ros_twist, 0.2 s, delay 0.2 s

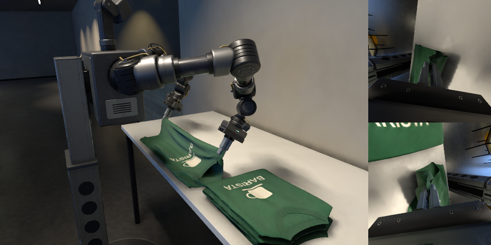R 403 -298 117, -57 0 -82, -82 0 57, 5. L 403 332 117, -57 0 -82, 82 0 -57, 7. Base. Camera -163 -1207 555, 39 88 -28, 91 -42 -4

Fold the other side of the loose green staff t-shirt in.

right_twist: {linear: {x: 0.011, y: 0.002, z: -0.044}, angular: {x: 0.00, y: 0.00, z: 0.00}}
right_gripper: {position: 0.006}
left_twist: {linear: {x: 0.021, y: 0.002, z: -0.043}, angular: {x: 0.00, y: 0.00, z: 0.00}}
left_gripper: {position: 0.007}
cmd_vel: {linear: {x: 0.000, y: 0.000}, angular: {z: 0.00}}
